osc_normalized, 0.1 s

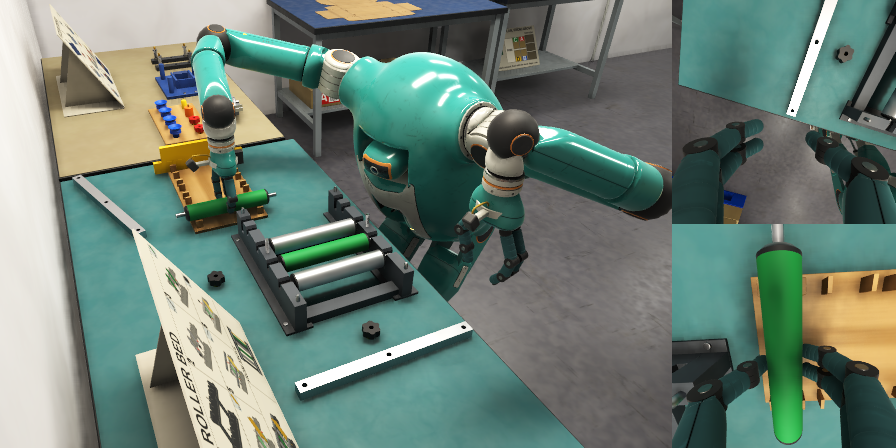R 463 -200 45, 0 0 -100, -26 -97 0, 31, tips 0 -24 144, 12 24 146, -12 24 146. L 344 437 191, 1 0 -100, 0 -100 0, 46, tips 0 33 146, 12 -30 147, -12 -30 147. Base. Camera 1018 825 765, -55 -62 -56, -76 65 2

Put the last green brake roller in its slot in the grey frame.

[-0.019, 0.044, 0.103, 0.000, 0.000, 0.000, 0.75, 0.000, 0.000, 0.000, 0.000, 0.000, 0.000, 0.000, 0.000, 0.000, 0.000, 0.000, 0.000, 0.000, 0.000, 0.000, 0.27, 0.000, 0.000, 0.000, 0.000, 0.000, 0.000, 0.000, 0.000, 0.000, 0.000, 0.000, 0.000]
